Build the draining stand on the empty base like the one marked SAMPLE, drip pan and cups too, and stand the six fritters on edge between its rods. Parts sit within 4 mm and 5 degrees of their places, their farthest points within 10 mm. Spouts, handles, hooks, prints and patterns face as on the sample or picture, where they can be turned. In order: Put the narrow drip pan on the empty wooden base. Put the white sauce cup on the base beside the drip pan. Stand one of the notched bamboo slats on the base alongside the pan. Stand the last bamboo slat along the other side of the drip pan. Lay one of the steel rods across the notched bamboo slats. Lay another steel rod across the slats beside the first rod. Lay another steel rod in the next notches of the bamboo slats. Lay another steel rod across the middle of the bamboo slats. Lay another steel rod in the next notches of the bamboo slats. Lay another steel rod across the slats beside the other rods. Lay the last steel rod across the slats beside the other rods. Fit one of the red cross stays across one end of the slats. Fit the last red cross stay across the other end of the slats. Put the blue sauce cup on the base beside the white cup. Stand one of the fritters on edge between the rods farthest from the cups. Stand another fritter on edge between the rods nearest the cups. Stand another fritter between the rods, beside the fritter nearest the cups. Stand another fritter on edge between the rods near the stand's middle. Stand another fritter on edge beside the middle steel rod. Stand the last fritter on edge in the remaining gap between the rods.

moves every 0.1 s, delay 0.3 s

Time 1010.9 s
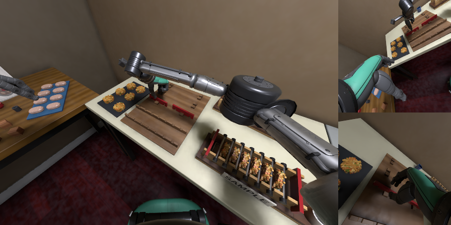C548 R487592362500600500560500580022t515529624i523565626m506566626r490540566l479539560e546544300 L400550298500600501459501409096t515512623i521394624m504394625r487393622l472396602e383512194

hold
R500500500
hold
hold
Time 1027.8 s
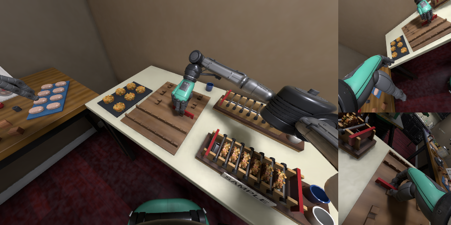C548 R518597342500600500440500420004t515538624i524557625m507556625r490540563l479539557e576549297 L400550298500600501459501409096t515512623i521394624m504394625r487393622l472396602e383512194

Rr500501497l500500498
R501498500
R501489500
R502478500500501500500t501510497r500501498l500501498
R510470498500505500500
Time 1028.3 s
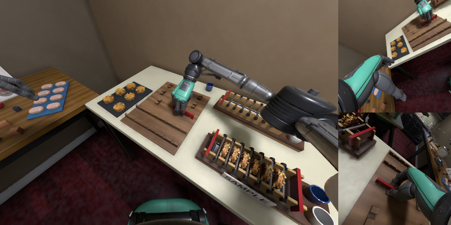C548 R518597342500600500440500420004t515538624i523557626m506556626r490540560l479540554e576549297 L400550298500600501459501409096t515512623i521394624m504394625r487393622l472396602e383512194

R520469495500510500500
R532475493500515500500r499501499l500501499e540492486
R539484491500518500500e545495480
R543489490499519500500e546497475
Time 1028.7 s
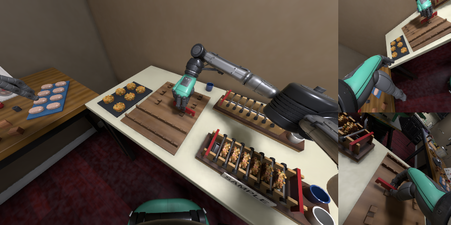C548 R520589342500600500437500422004t515538624i523557626m506556626r490542557l478541551e581546295 L400550298500600501459501409096t515512623i521394624m504394625r487393622l472396602e383512193

R543490490499520500500
R542491491500520500500
R542491491500520500500
R542492491500519500500
